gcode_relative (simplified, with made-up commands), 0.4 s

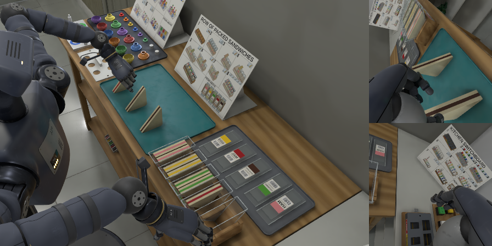R 492 -275 303, 0 0 -100, 100 0 0, 96, tips 15 -12 123, 21 106 124, 4 106 125, -13 107 122, -28 104 102. L 269 503 126, 32 18 -93, -50 86 -1, 21, tips 15 -22 124, 15 -72 125, 6 -43 74, -10 -40 66, -22 -39 60. Base. Camera 491 -704 1111, 1 71 -71, 100 -1 0

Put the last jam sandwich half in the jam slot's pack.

T2 G91 G1 X-45.6 Y85.8 Z-4.1 A3.0 B-5.5 C0.0 S21.1
